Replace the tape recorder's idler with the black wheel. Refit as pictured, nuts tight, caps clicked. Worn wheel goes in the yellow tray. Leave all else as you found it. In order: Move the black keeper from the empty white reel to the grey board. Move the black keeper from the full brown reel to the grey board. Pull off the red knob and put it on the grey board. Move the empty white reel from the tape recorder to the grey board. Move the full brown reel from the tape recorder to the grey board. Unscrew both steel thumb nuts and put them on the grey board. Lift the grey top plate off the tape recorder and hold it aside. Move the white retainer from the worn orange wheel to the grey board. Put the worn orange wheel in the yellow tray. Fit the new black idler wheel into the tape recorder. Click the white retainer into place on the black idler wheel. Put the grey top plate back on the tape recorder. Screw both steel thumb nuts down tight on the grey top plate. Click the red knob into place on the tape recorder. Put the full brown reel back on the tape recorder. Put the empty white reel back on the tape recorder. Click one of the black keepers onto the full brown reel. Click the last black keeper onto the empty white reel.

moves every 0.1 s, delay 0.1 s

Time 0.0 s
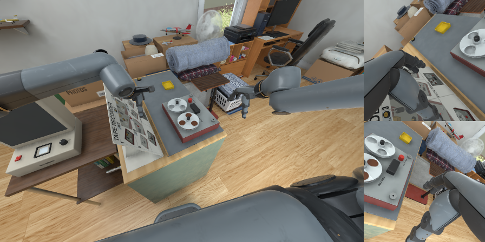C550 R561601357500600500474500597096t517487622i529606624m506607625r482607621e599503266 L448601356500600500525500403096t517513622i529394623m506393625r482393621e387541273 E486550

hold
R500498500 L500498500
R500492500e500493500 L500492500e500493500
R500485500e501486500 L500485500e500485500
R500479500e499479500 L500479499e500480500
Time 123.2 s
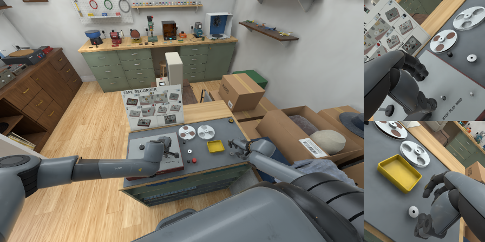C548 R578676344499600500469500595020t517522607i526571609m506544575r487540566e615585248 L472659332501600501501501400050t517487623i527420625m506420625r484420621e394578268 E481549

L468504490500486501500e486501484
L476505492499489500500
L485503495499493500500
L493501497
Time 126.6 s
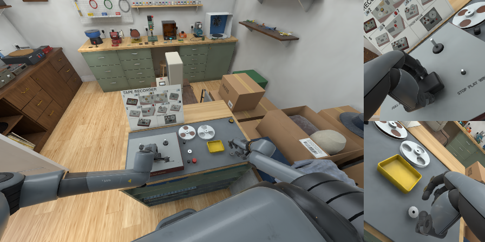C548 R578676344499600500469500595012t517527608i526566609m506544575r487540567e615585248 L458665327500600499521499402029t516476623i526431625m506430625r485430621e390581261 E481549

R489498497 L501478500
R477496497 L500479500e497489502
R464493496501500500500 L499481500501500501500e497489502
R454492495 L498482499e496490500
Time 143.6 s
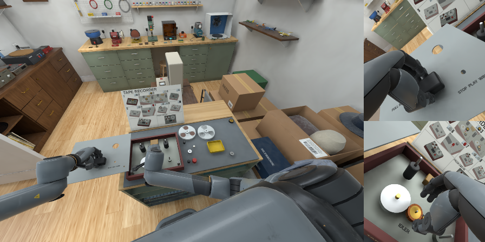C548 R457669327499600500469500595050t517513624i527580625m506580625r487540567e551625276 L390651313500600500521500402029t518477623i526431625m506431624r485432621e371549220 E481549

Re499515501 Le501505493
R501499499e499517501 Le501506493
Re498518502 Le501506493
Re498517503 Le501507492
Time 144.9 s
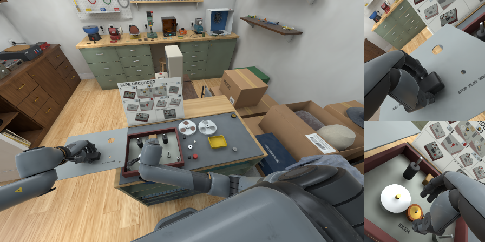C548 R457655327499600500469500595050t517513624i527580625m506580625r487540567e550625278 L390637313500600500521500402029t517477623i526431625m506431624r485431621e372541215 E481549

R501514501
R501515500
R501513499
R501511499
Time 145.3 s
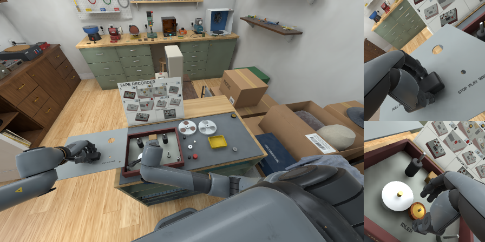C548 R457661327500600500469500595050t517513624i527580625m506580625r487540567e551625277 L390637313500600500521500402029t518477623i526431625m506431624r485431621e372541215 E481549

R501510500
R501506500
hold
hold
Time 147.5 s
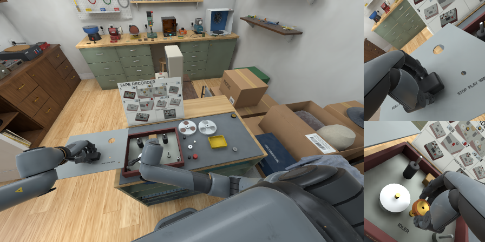C548 R458653328499600500468500595033t517522623i526571625m506570625r487540560e552625278 L390637313500600500521500402029t516476623i525431625m506431624r485430621e372542215 E481549

R539477510500488500500e539493507 Lr499508498
R547485513499485500500 Lr499508498
R550493514499483500500r500501499 Lr499508498
R551498514500483500500 Lr499508498
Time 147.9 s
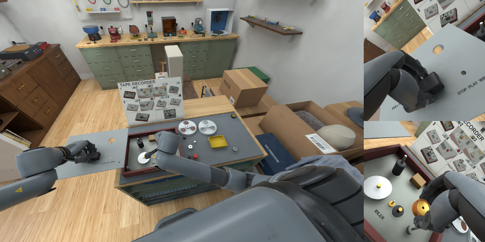C548 R475644333499600500450500586033t517522623i526571625m506570625r487541558e572620279 L390637313500600500521500402029t516476623i526431625m506431624r485430621e372541215 E481549

R551501513500483500500 Lr499508498
R550504513500483500500 Lt508451474r499508498
R551506514500483500500 Lr499508498
R551507514500483500500 Lr499508498
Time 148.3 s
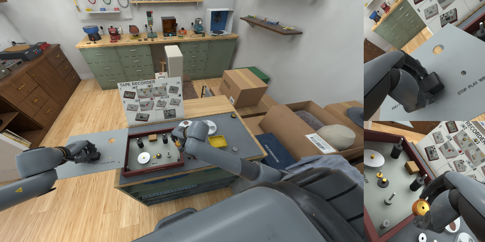C548 R498646339499600500428500570033t517522623i526571625m506570625r487542557e595608277 L390637313500600500521500402029t517476623i526431625m506431624r485431621e372541215 E481549

R550509513500483500500 Lr499508498
R550510513500483500500 Lr499508498
R550510513499484500500 Lr499508498
R550511514499484500500 Lr499508498
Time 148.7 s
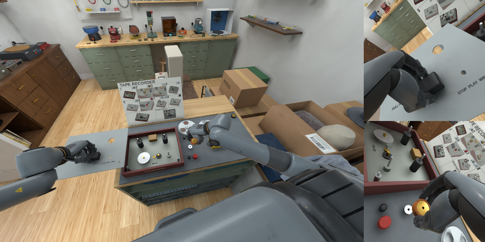C548 R520650346500600500413500549033t517522623i526571625m506570625r487542557e610589277 L390637313500600500521500402029t517476623i526431625m506431624r485431621e372541215 E481549

R550512514500483500500 Lr499508498
R549513513500484500500 Lr499508498
R548513513499484500500 Lr499508498
R545512512499484500500 Lr499508498
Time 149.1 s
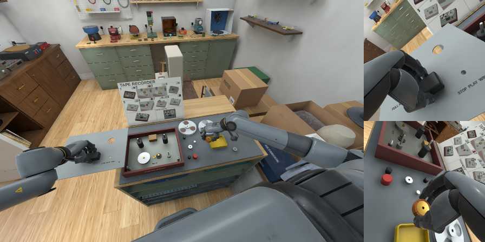C548 R541655353500600500403500526033t517522623i526571625m506570625r487542557e613579280 L390637313500600500521500402029t517476623i526431625m506431624r485431621e372541215 E481549

R535510509500487500500 Lr499508498
R524507506500491500500 Lr499508498
R513504502500495500500 Lr499508498
Lr499508498
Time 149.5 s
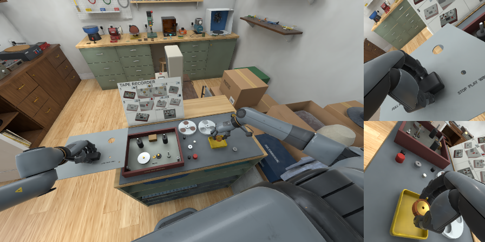C548 R555659357499600500400499509033t517522623i526571625m506570625r487542557e612581281 L390637313500600499521500402029t517476623i526431625m506431624r485431621e372541215 E481549

Lr499508498
Lr499508498
R500500499 Lr499508498
R499506498500503500500 Lr499508498
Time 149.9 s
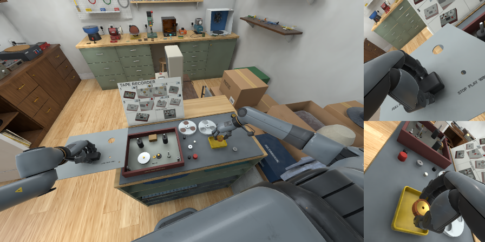C548 R555659357499600500400499508033t517522623i526571625m506570625r487542557e612581281 L390637313500600500521500402029t517476623i526431625m506431624r485431621e372541216 E481549

R498513496500505500500 Lr499508498
R498514497 Lr499508498
R499512498 Lr499508498
R501511499 Lr499508498
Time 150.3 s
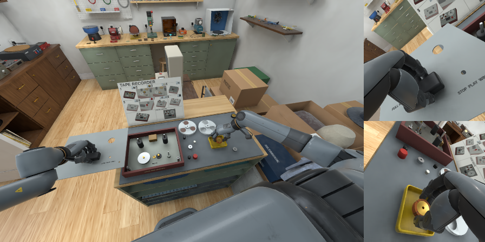C548 R554664356499600500401499513033t517522623i526571625m506570625r487542557e611584281 L390637313500600500521500402029t517476623i526431625m506431624r485431621e372541216 E481549

R501511499 Lr499508498
R500506500 Lt508451474r499508498
Lr499508498
Lr499508498
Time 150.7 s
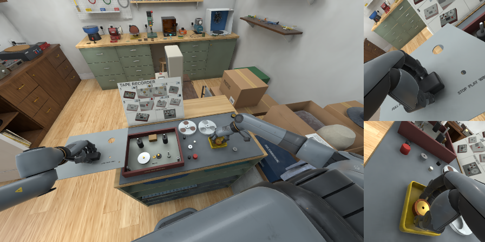C548 R555668356499600500401499513033t517522623i526571625m506570625r487542557e610586281 L390637313500600499521500402029t517476623i526431625m506431624r485431621e372541215 E481549

Rt500511498m500494498r500501499 Lr499508498
Rt500508499i500495499m500496499 Lr499508498
Rt500503500i500498500m500499500r500499500 Lr499508498
Rt501500500i500501500m500501500r500499501 Lr499508498
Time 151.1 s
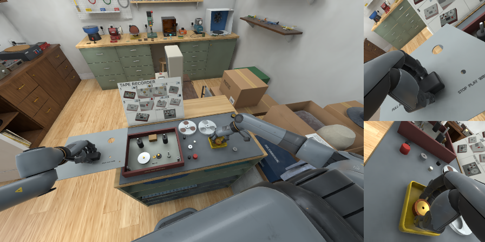C548 R555668356500600500401499513033t516521624i526571625m506570625r486543556e610586281 L390637313500600500521500402029t518477623i526431625m506431624r485431621e372541215 E481549

Rt501499500i500502500m500501500 Lr499508498
Rt500498500i500502500m500502500 Lr499508498
Rt500498500i500502500m500503500 Lr499508498
R501498499t500495500i501505500m500507500r500500501 Lr499508498
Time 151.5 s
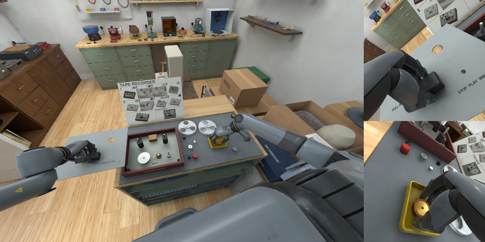C548 R555668356500600500401499513037t517519624i526573625m506572625r487542557e610586281 L390637313500600500521500402029t518477623i526431625m506431624r486432621e372541215 E481549

R501492499t500494500i501507500m500508500r500499505 Lr499508498
R501485500r500498506 Lr499508498
R501482502500502500500i500502500r500498506 Lr499508498
R504483504499505500500t500499500r500499505 Lr499508498
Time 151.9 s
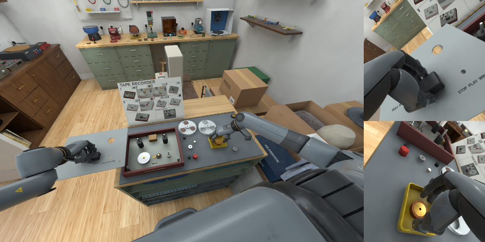C548 R555664356499600500401499513050t517514624i527580625m506580625r487540562e612583280 L390637313500600500521500402029t518477623i526431625m506431624r486432621e372541215 E481549

R513486515500515500500 Lr499508498
R521490527500525500500 Lr499508498
R528494535500533500500 Lr499508498
R531497540500538500500 Lr499508498
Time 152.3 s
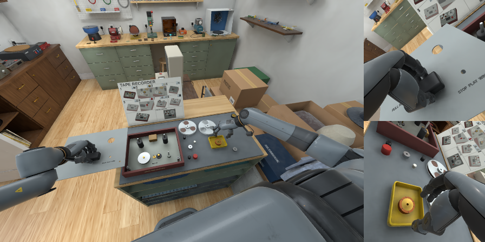C548 R561658365500600500409500540051t517513624i527580625m506581625r487540566e613579280 L390637313500600500521500402029t518477623i526431625m506431624r486432621e372541216 E481549

R532500541500539499500 Lm500518492r499508498
R532501541501539499500 Lr499508498
R531502542501539500500 Lt506450474r499508498
R531502542501539500500 Lr499508498
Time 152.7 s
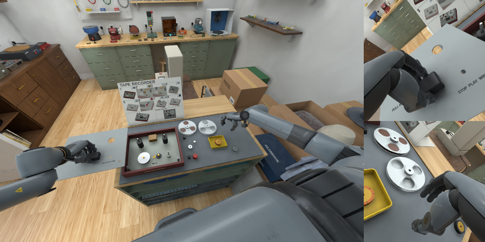C548 R575658383499600499447500585051t517513624i527580625m506581625r487540566e611582283 L390637313500600500521500402029t518477623i526431625m506431624r486432621e372541215 E481549

R532503541501540499500 Lr499508497
R532504541501540499500 Lr499508497
R531505540501538499500 Lr499508497
R528505538501536498500 Lr499507498
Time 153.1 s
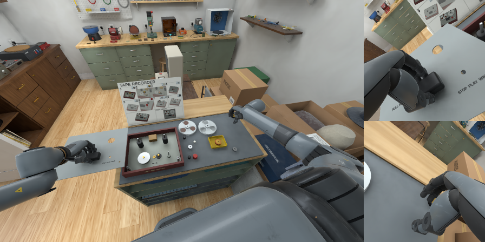C548 R588659402498600499504501600051t517513624i527580625m506581625r487540566e599593292 L390637313500600500521500402029t517477623i526431625m506431624r485431621e372541216 E481549

R522505530501529498500 Lr499507498
R516503521501521498500 Lr499507498
R509501511500511499500 Lr499507498
Lr499507498
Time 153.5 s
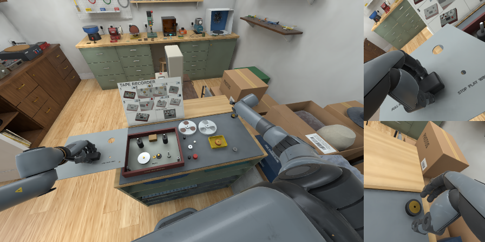C548 R597661414499600500541501591051t517513624i527580625m506581625r487540566e588596302 L390637313500600499521500402029t517476623i526431625m506431624r485431621e372541215 E481549

R500500499 Lr499507498
R500500499501500499500 Lr499507498
Lr499507498
L500498500r499507498
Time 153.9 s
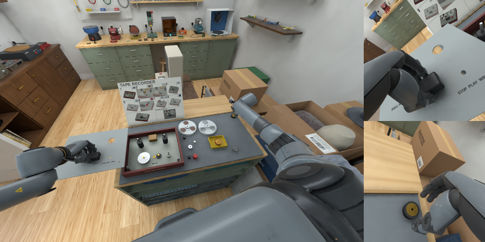C548 R597661414499600500542500591051t517513624i527580625m506581625r487540566e588596303 L390637313500600500521500402029t517476623i526431625m506431624r485431621e372541216 E481549

Lr499507498
Lr499507498
R498502500 Lr499507498
R495508502 Lr499507498
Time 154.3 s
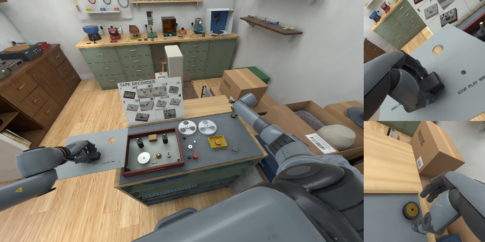C548 R597661414500600501542500591051t517513624i527580625m506581625r487540566e587596303 L390637313500600500521500402029t517476623i526431625m506431624r485431621e372542216 E481549

R494512503 Lr499507498
R496513502 Lr499507498
R499512501 Lr499507498
R500511500 Lr499507498
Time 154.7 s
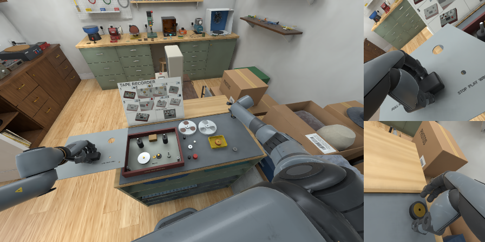C548 R595667415499600500542500591051t517513624i527580625m506581625r487540566e583597305 L390637313500600499521500402029t517476623i526431625m506431624r485431621e372541215 E481549

R501508499 Lr499507498
Lr499507498
Lr499507498
Lr499507498
Lr499507498
Rt500505500i500495500m500494500 Lr499507498
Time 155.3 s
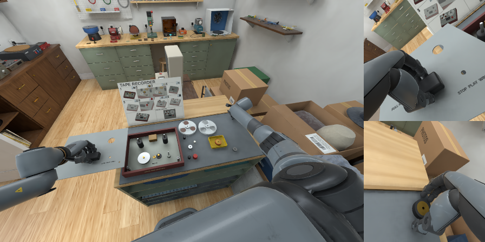C548 R595669415500600501542500591051t517513624i527580625m506580625r487540566e582598305 L390637313500600500521500402029t517476623i526431625m506431624r485431621e372542215 E481549

Lr499507498
Rt500505500i499495500m500494500 Lr499507498
Rt500504500i499494500m500494500 Lr499507498
Rt500504500i499494500m500494500 Lr499507498
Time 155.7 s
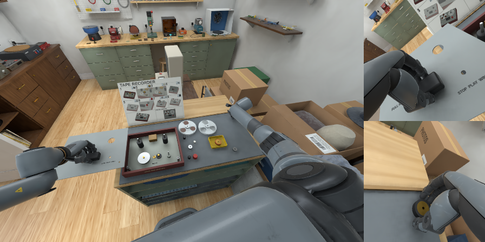C548 R595669415500600501542500591039t517518624i526574625m506574625r487540566e582598305 L390637313500600500521500402029t517476623i526431625m506431624r485431621e372542215 E481549

Rt500504500i499494500m500494500 Lr499507498
Rt500500499i499494500m500499500 Lr499507498
Rt500504499i500498499m500498499 Lr499507498
Rt501510498i500497499m500496498r500501498 Lr499507498
Rt501512498i500497498m500495498r500500497 Lt508451474r499507498
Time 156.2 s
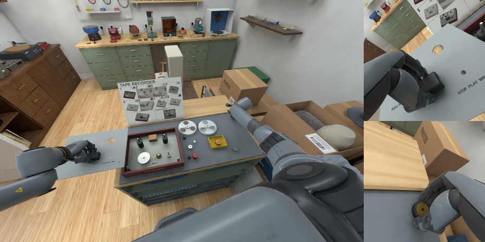C548 R595669415500600501542500591035t516519623i526569625m506570625r487540566e582598305 L390637313500600500521500402029t517476623i526431625m506431624r485431621e372541215 E481549

R500496499t501509499m500496499 Lr499507498
R499489499t501509499i500495499r500500497 Lr499507498
R492484494500499500500m500495499r500500497 Lr499507498
R480482487500497500500 Lr499507498
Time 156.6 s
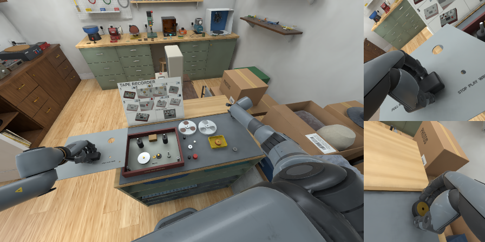C548 R594666415500600501542500591033t517520623i526570624m506570625r487540562e585598303 L390637313500600499521500402029t518476623i526431625m506431624r485431621e372541215 E481549

R469483480500495500500t501510498m500495498r500500497 Lr499507498
R461483475500493500500t501511498i500494499m500494498e519502477 Lr499507498
R457484472499493500500t501512498r500501497e517501479 Lt507451474r499506498
R456486472499493501500 Lr499506498
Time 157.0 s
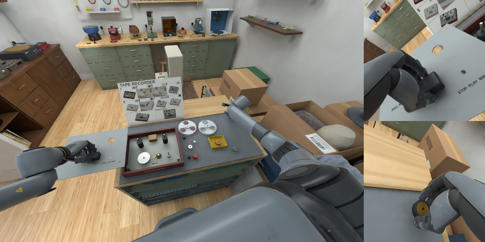C548 R580659406500600501534499594033t517521623i526569625m506570625r487540559e593600293 L390637313500600500521500402029t518476623i526431625m506431624r485431621e372542216 E481549

R455487472499493501500 Lr499506498
R455488472499493501500r500501499 Lr499506498
R455489472500493501500 Lr499506498
R454489472500493500500 Lr499506498
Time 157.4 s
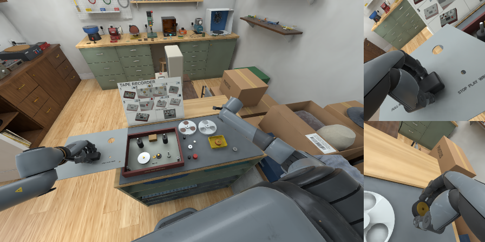C548 R560653393500600501525500597033t517521623i526569625m506570625r487541557e596602287 L390637313500600499521500402029t518476623i526431625m506431624r485431621e372541215 E481549

R454490471499493500500e499503495 Lr499506499
R454491471499492501500 Lr499506499
R455491472499492500500 Lr499506499
R454491472499493500500 Lr499507498
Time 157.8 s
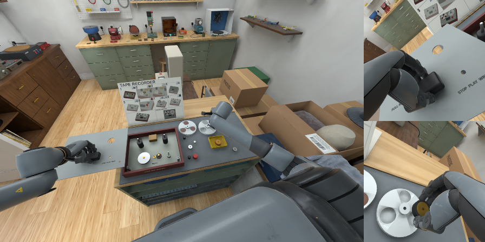C548 R540649380500600500514500599033t517521623i526569625m506570625r487542557e594604285 L390637313500600499521500402029t518476623i526431625m506431624r485431621e372542216 E481549

R454491472500493501500 Lr499507498
R454493471500493501500e490508503 Lr499507498
R455493471500493500500e488507506 Lr499507498
R455493472499493500500 Lt506451474r499507498
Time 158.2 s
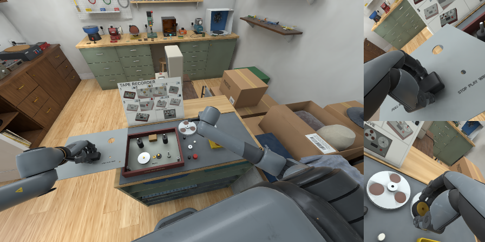C548 R520646367500600501503499600033t517521623i526569625m506570625r487542557e589608286 L390637313500600499521500402029t518476623i526431625m506431624r485431621e372541216 E481549

R454495472499493500500 Lr499507498
R454495472500492500500 Lr499507498
R455496471500492501500 Lr499507498
R455497471500493501500e477508507 Lr499507498
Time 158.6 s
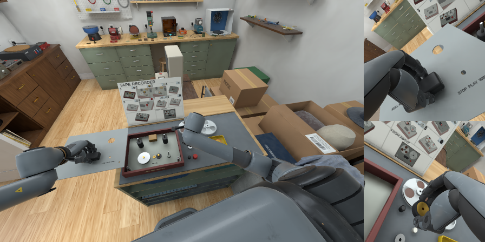C548 R500643355500600500492500600033t517521623i526569625m506570625r487542557e580613288 L390637313500600499521500402029t517476623i526431625m506431624r485431621e372542215 E481549

R455498471500493500500e474508509 Lr499507498
R455500472499493500500e471508508 Lr499507498
R454503472499493500500e470508506 Lr499507498
R455505471500493500500e470507504 Lr499507498
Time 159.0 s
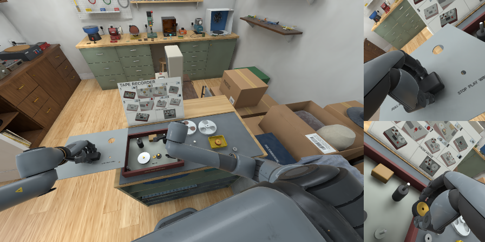C548 R480643342500600500481500598033t517521623i526569625m506570625r487542557e567616291 L390637313500600499521500402029t517476623i525431625m506431624r485431621e372542216 E481549

R456509472500493501500 Lr499507498
R458516473500493501500 Lr499507498
R467521478500494501500 Lr499507498
R481523487 Lr499507498
